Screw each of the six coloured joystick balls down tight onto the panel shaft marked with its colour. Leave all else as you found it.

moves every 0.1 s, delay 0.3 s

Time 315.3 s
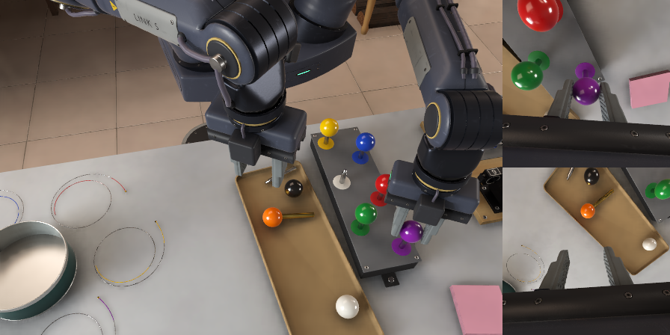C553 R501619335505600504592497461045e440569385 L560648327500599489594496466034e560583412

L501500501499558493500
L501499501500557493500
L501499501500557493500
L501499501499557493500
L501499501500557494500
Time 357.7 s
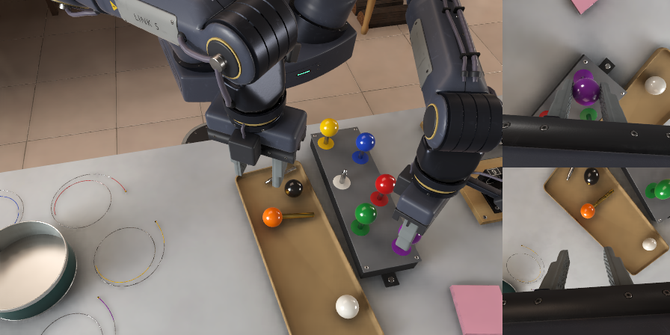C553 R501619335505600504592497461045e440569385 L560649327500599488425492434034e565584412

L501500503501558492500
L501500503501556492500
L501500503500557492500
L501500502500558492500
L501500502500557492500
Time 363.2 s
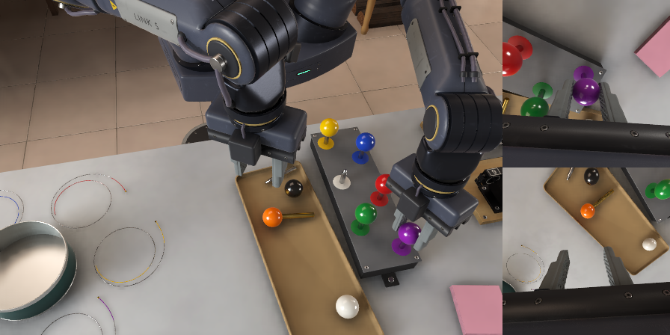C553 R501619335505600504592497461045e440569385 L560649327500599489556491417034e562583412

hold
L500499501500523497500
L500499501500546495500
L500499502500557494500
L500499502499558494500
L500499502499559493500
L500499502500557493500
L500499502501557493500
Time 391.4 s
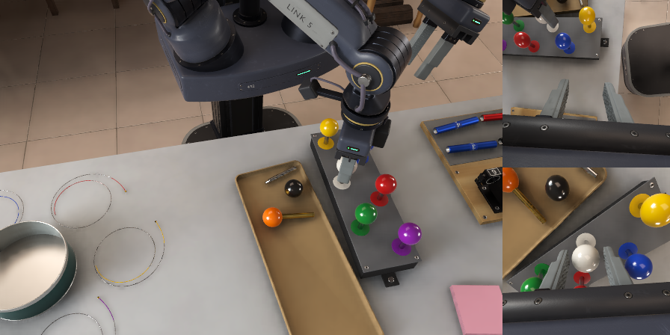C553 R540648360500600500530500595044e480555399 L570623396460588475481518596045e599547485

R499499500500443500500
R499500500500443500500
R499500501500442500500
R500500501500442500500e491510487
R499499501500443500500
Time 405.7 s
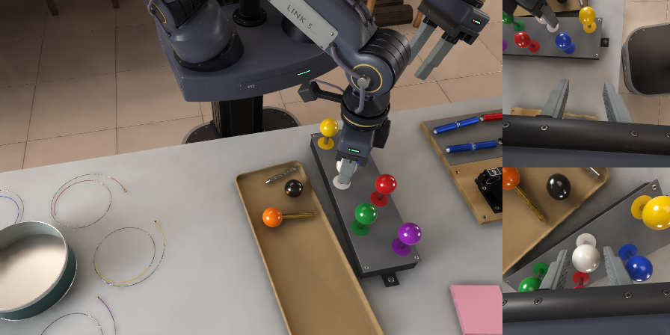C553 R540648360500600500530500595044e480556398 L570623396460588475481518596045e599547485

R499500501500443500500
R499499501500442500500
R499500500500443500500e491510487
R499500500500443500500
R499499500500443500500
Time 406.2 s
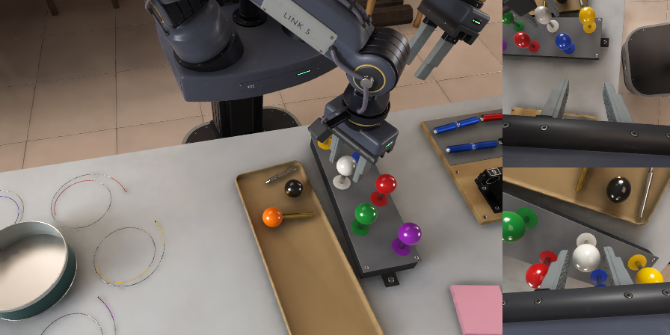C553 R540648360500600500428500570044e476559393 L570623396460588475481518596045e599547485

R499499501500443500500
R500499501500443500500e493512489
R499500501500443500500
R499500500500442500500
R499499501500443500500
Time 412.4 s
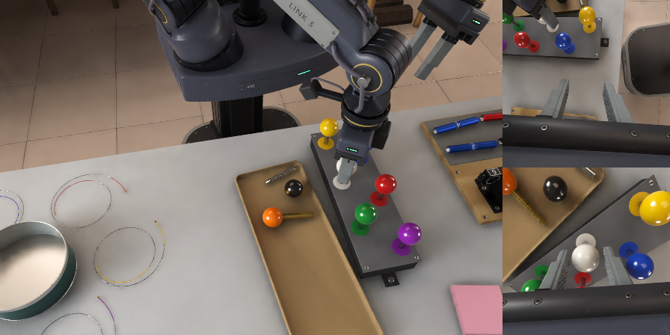C553 R540648360500600500532500595044e482555400 L570623396460588475481518596045e599547485

R499499500500442500500e489509486
R499499500500442500500
R499500500500443500500
R499500501500442500500
R499499501500443500500
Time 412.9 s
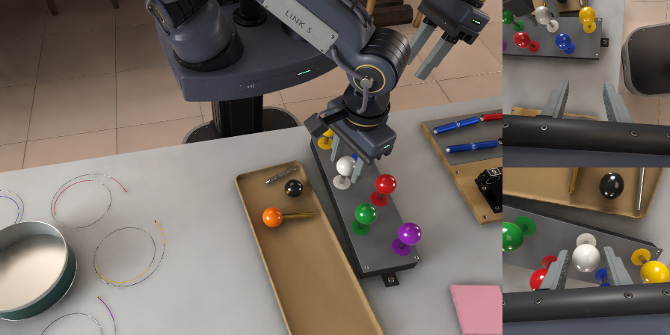C553 R540648360500600500447500585044e478557395 L570623396460588475481518596045e599547485

R499499501500443500500e491511488
R499500501500442500500
R499500501500443500500
R499499501500443501500
R499499501500443501500e494512489
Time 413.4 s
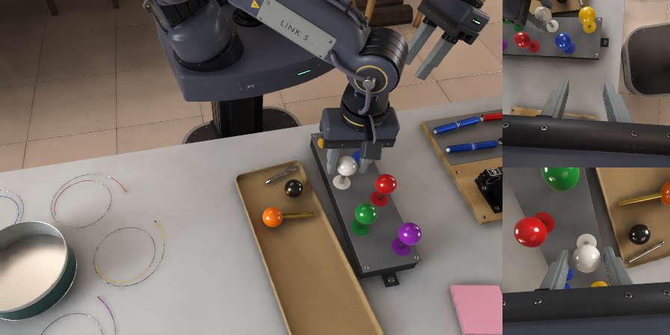C553 R540648360500600500401500487044e473562390 L570623396460588475481518596045e599547485

R500499500500442500500
R499500501500443500500
R500500501500442500500
R499499501500442500500e495513490
R499499500500443500500
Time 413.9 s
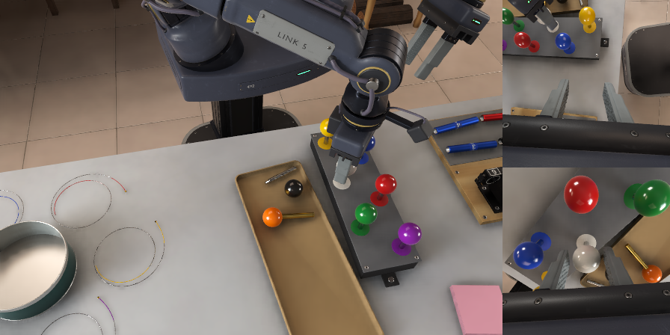C553 R540648360500600500461500408044e469567385 L570623396460588475481518596045e599547485

R499500501500442500500
R500500501500443500500
R500500501500443500500e497514492
R499499500500443500500
R499499501500443500500
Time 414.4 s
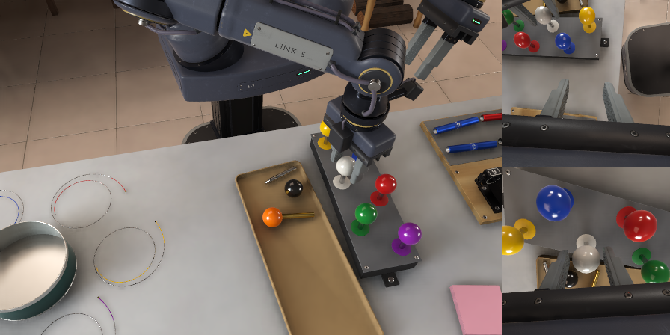C553 R540648360500600500560500420044e466573380 L570623396460588475481518596045e599547485

R499499501500442500500e497513493
R499500501500445500460
R500500500500463500460
R500499500500484500460
hold
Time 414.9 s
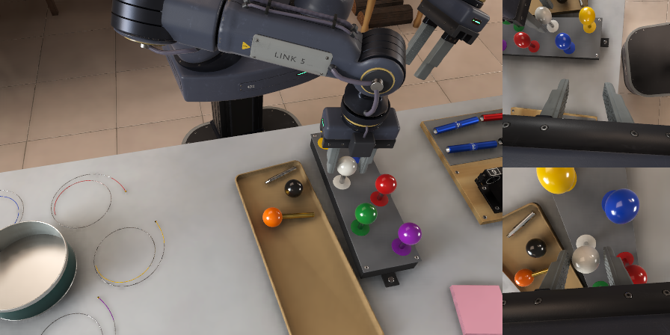C553 R540648360500600500600500510044e464579377 L570623396460588475481518596045e599547485

hold
R500499501500500499465
hold
hold
hold
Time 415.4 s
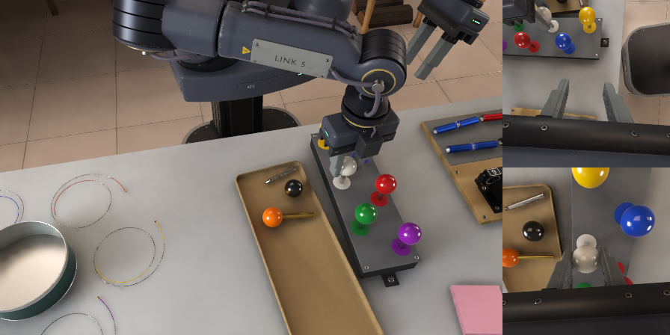C553 R540648360499600500595501532034e464581376 L570623396460588475481518596045e599547485

R500499501500521500500
R500499501500543499500e502493503
R500499501499553499500
R500499501500554500500
R500499501500555500500e503491505
R500499501500554500500
R500499501500554500500
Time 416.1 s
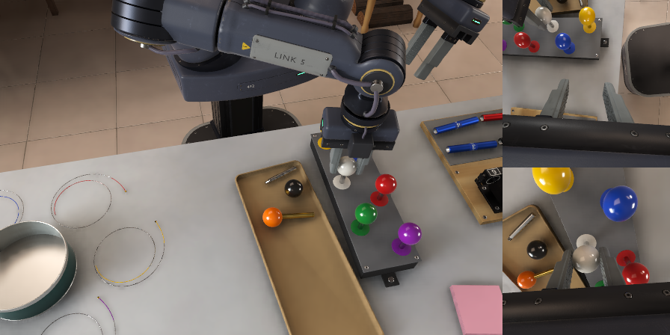C553 R540648360500600500599500485033e465578377 L570623396460588475481518596045e599547485

R500499501499553500500
R500499501499555500500e504491507
R500499501500554500500
R500499501500555500500
R500499501499555500500
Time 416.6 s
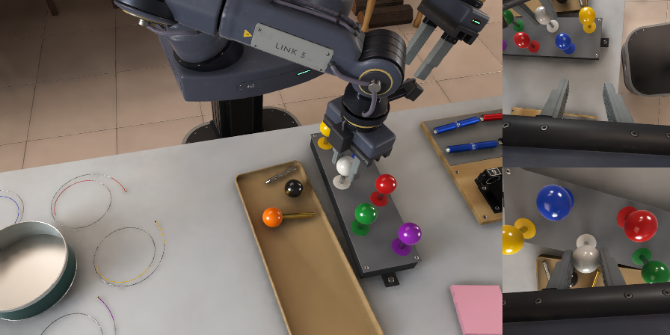C553 R540648360500600500543500410033e467572381 L570623396460588475481518596045e599547485

R500499501499554500500
R500499501499553500500e505492506
R500499501499554500500
R500499501499555500500
R500499501499555500500
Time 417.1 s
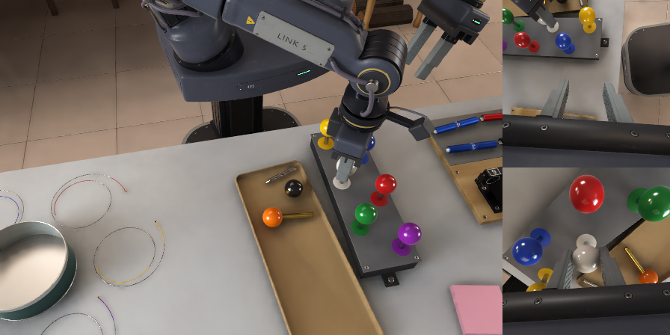C553 R540648360500600501450500414033e469567385 L570623396460588475481518596045e599547485

R500499501500553500500
R500499501500554500500e508493508
R500499501500554500500
R500499501500554500500
R500499501500554500500
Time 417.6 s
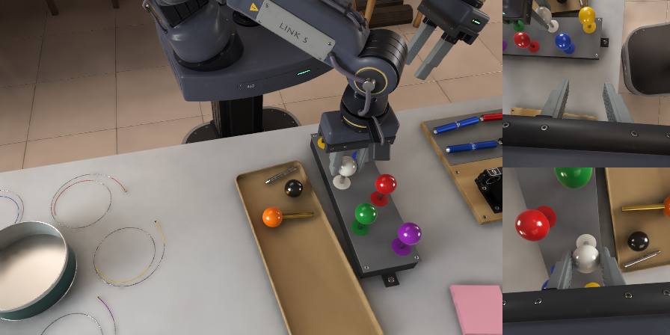C553 R540648360500600500400500493033e473562389 L570623396460588475481518596045e599547485

R499499501500554500500e509495509
R499499501500555500500
R499499501500554500500
R499499501500554500500
R499499501500553500500e510496508
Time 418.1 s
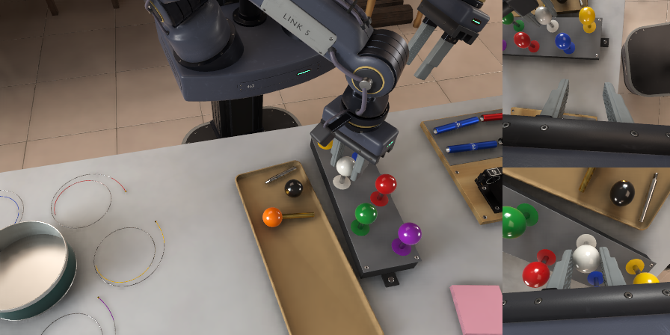C553 R540649360500600500438500578033e477558394 L570623396460588475481518596045e599547485

R499499501500550500511
R499499501500534500500
hold
hold
hold
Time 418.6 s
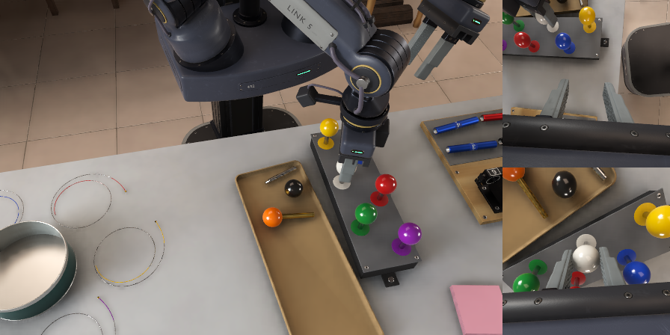C553 R540649360500600500528500596033e482555400 L570623396460588475481518596045e599547485

hold
R499499500500496500500
R500499500500477500500
R500500501500456500500
R499500501500445500500
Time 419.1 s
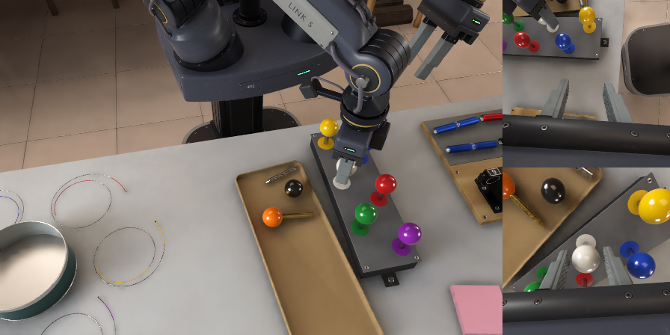C553 R540648360500600500539500592044e483555400 L570623396460588475481518596045e599547485

R498500500500443500500
R499499500500443500500
R499499501500442500500
R499500501500443500500
R499500501500442500500
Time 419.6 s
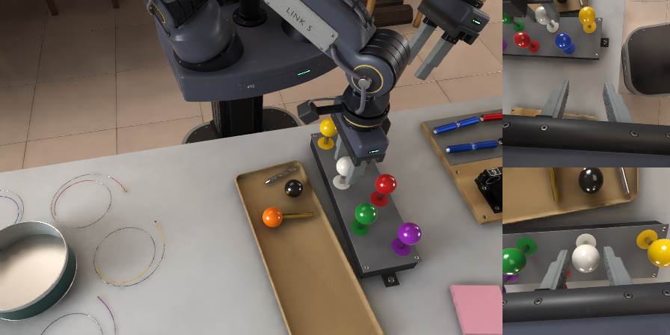C553 R540649360500600500468500595044e479556397 L570623396460588475481518596045e599547485

R499500501500443500500e491510487
R500499501500442500500
R499499500500441500500
R499499500500442500500
R499500501500443500500e493512488
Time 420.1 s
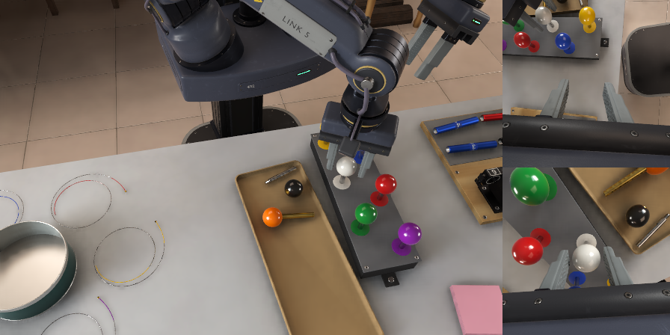C553 R540649360500600500402500521044e474560392 L570623396460588475481518596045e599547485

R500500501500443500500
R499499501500443500500
R499499501500442500500
R499500501500443500500e495513490
R500500500500443500500
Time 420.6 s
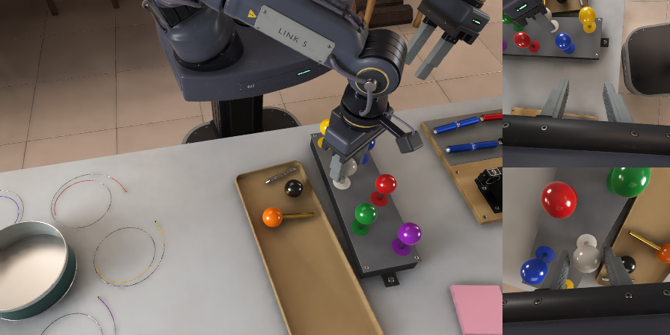C553 R540649360500600500433500426044e470565386 L570623396460588475481518596045e599547485

R499499500500442500500
R499499501500442500500e495513491
R499499501500442500500
R500500501500442500500
R500499500500442500500
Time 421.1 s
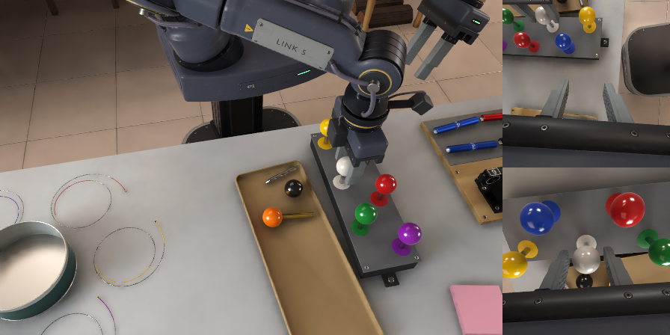C553 R540649360500600501529501404044e467571382 L570623396460588475481518596045e599547485

R499500501500443500500e496513492
R499500501500442499500
R499500501500446499460
R500499501500464500460
R500499501499483500460
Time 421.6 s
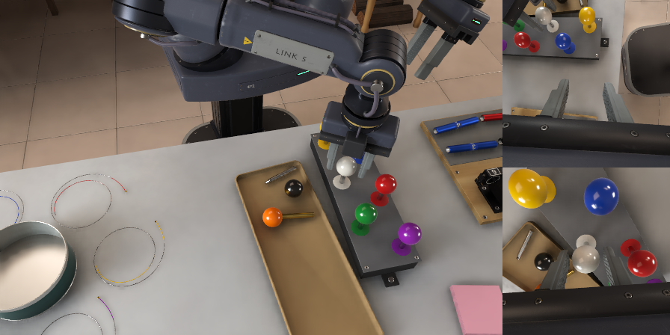C553 R540648360499600500597501477044e465577378 L570623396460588475481518596045e599547485

hold
R499499500500500500460
hold
hold
hold
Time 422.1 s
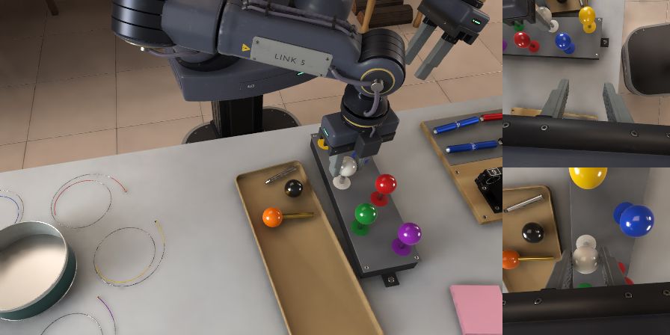C553 R540649360500600500595500530035e464579376 L570623396460588475481518596045e599547485

hold
R500499501500522499500e500499501
R500499501500543499500
R500499501500553500500
R500499501500553500500e504491505
R500499501499555500500
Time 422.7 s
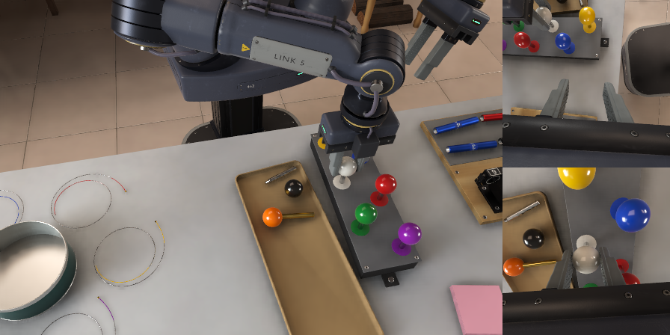C553 R540649360500600500599500510033e464579376 L570623396460588475481518596045e599547485

R500499501499555500500
R500499501500553500500
R499499501500554499500e503492505
R499499501500554500500
R499499501500554500500
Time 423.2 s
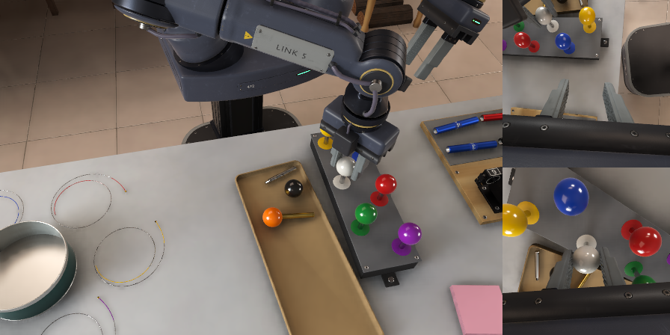C553 R540649360500600500565500424033e466574380 L570623396460588475481518596045e599547485

R499499501499554500500
R499499501500554500500
R499499501500554500500e506492507
R499499501500553500500
R499499501500553500500
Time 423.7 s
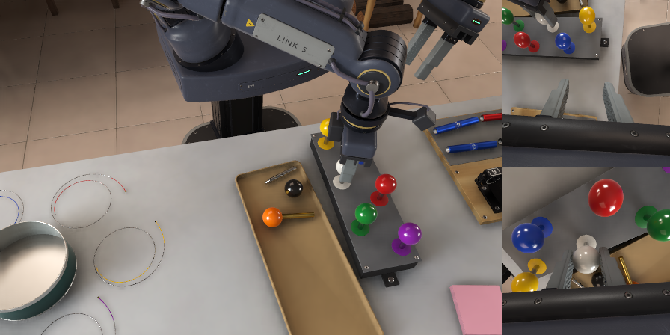C553 R540649360500600500473500404033e469568384 L570623396460588475481518596045e599547485

R499499502500554500500e507492508
R499499502500554500500
R499499502500553501500
R499499502500554500500
R500499502500554500500e508494508
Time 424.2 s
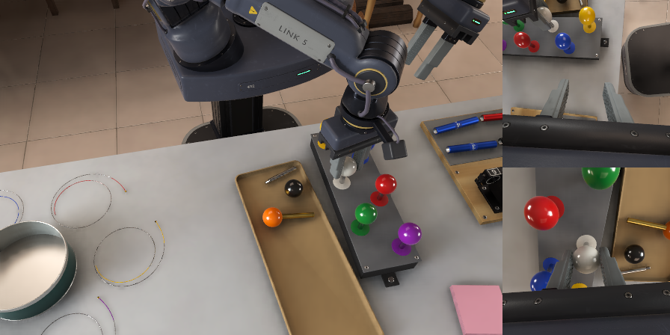C553 R540649360501600500406501467033e472563388 L570623396460588475481518596045e599547485

R500499502500554500500
R500499502500554500500
R500499502500554500500
R500499502500554500500
R500499501500554500500e510495508
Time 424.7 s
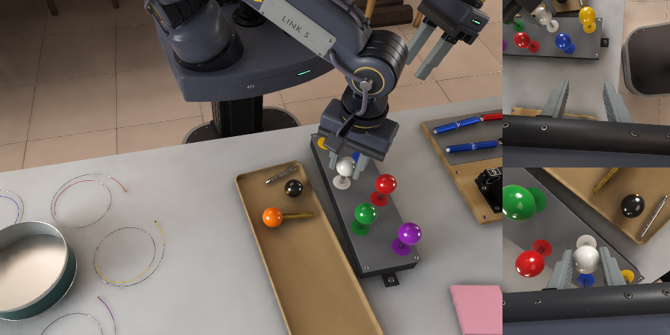C553 R540649360500600500420500560033e476559393 L570623396460588475481518596045e599547485

R500499501500553500500
R500499501500555500500
R500499501500551500511
R500499501500532500500
R500499501500512500500
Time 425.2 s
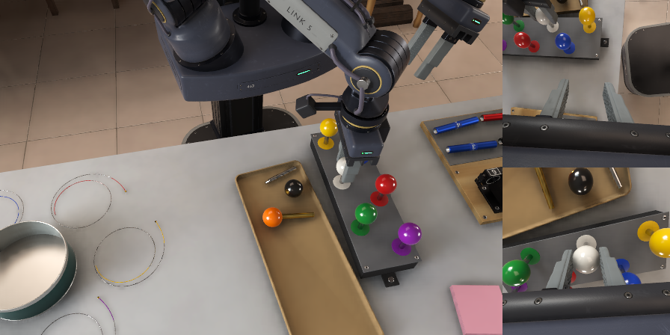C553 R540649360500600500504500600033e481556398 L570623396460588475481518596045e599547485

hold
R499499500500500500500
hold
R499499501500496500500
R499500501500477500500
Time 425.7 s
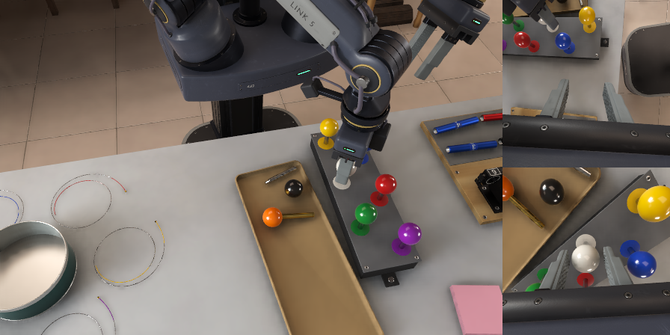C553 R540649360500600500541500591044e484554401 L570623396460588475481518596045e599547485

R499500501500456500500
R499500500500445500500
R499499500500443500500
R499499500500442500500
R499499501500442500500
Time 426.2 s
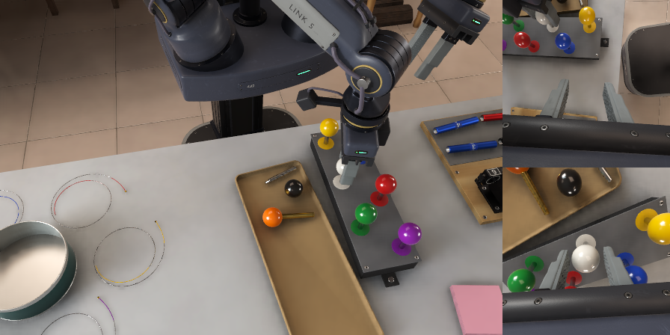C553 R540649360500600500501500600044e482555400 L570623396460588475481518596045e599547485

R499500501500441500500e489509487
R499500501500442500500
R499500500501442500500
R500499501501443500500
R500499501500442500500
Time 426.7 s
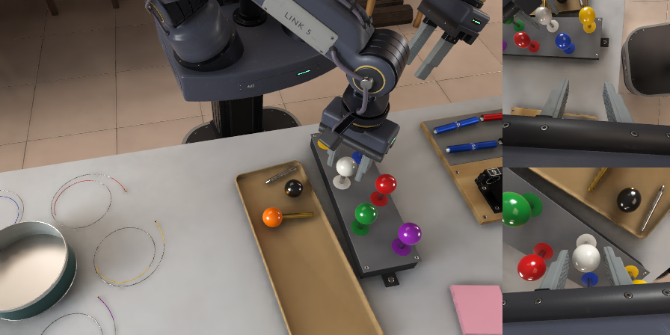C553 R540649360500600500414500551044e477558394 L570623396460588475481518596045e599547485

R499499501500444500500e491511489
R499499501500443500500
R499500500500442500500
R499499500500443500500
R499500500500443500500e493512489
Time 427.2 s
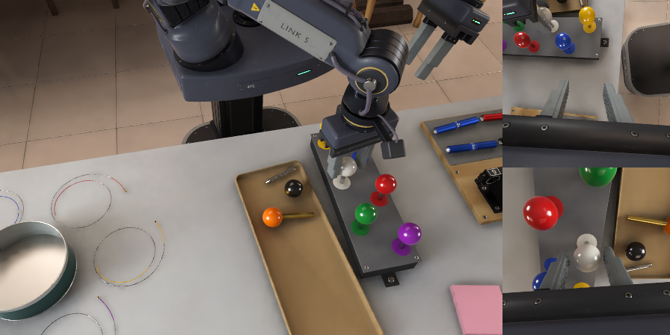C553 R540649360500600500412500452044e473562389 L570623396460588475481518596045e599547485

R499500501500442500500
R500500501500442500500
R499499501500442500500
R500499501500442500500e494514490
R499499501500442500500
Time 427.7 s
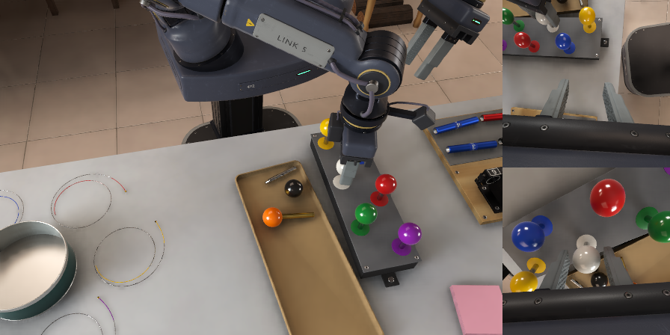C553 R540649360500600500496500400044e469568384 L570623396460588475481518596045e599547485

R499500500500443500500
R499500501500442500500
R500499501500443500500
R500499501500442500500e496514492
R500499500500445499460
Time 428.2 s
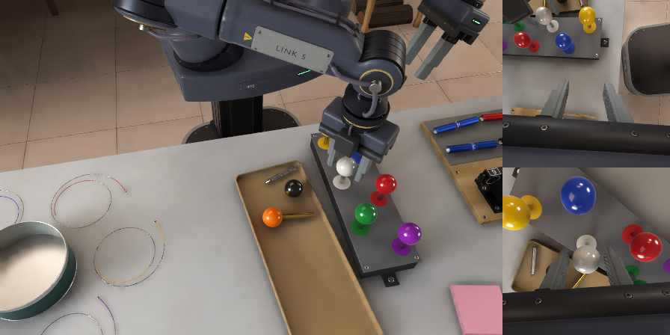C553 R540649360500600500584500446044e466574380 L570623396460588475481518596045e599547485

R498500500500464500460
R499500501500483500460
hold
R500499501500500500461
R500499501
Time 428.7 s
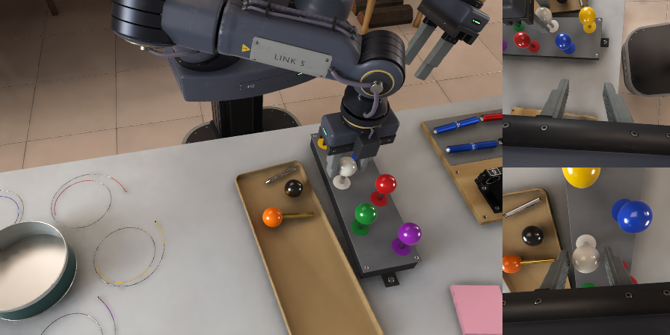C553 R540649360500600500596500526044e464579376 L570623396460588475481518596045e599547485

hold
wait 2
R500499501500523499500
R500499501500546500500
R500499501500557500500e504491505
R500499501500557500500
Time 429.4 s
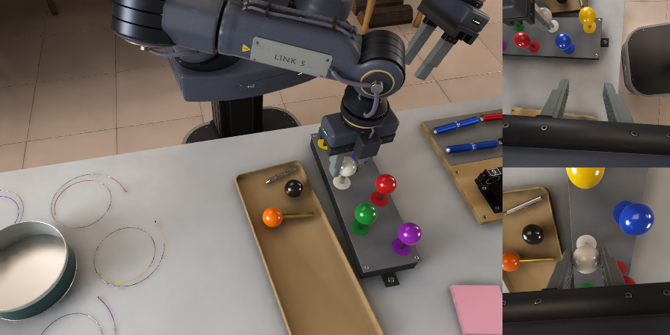C553 R540649360500600500597500525033e464579376 L570623396460588475481518596045e599547485

R500499501500558500500
R500499501499557500500
R500499501499556500500e504491507
R500499501500558500500
R500499501500558500500
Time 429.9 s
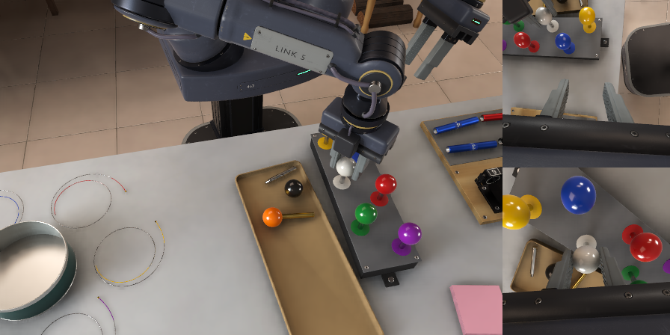C553 R540649360500600500573500431033e466574380 L570623396460588475481518596045e599547485

R499499501499558500500
R499499501500557500500e505490507
R499499501500557500500
R499499501499558500500
R499499501500557500500
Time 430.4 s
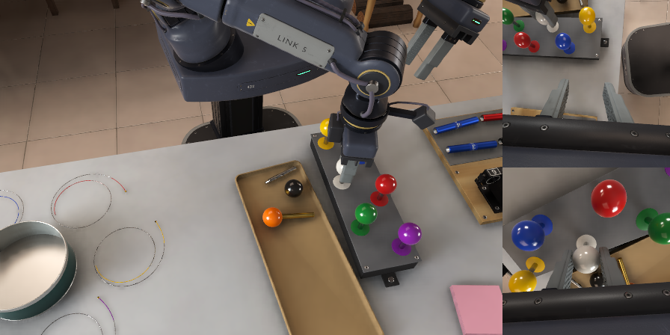C553 R540649360500600500478500402033e469568384 L570623396460588475481518596045e599547485

R499499501500558500500e507492509
R500499501500558500500
R500499501500558500500
R500499501500557500500
R500499501500557500500e509494508
